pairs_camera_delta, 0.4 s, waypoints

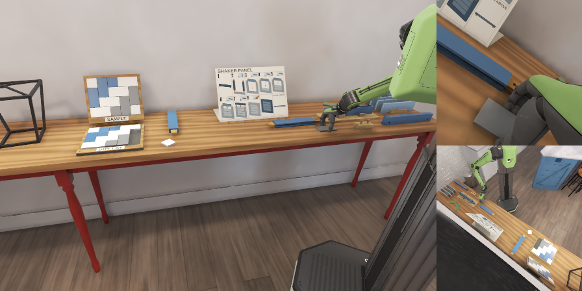R 589 -101 1404, -3 85 52, -18 -52 84, 48, tips 15 13 125, 24 76 125, 6 77 126, -10 40 66. Base. Camera 628, 2 -86 -51

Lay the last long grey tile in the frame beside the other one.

position x=+0 y=-7 z=+1 rotation rx=+0.6 ry=+1.1 rz=-0.1 grip=-17 thumb thumb_x=+1 thumb_y=+12 thumb_z=-1 index index_x=-1 index_y=-7 index_z=-1 middle middle_x=+0 middle_y=-7 middle_z=-2 ring ring_x=+0 ring_y=+0 ring_z=-4 | base forward=+0 left=+0 turn_left=+0.0
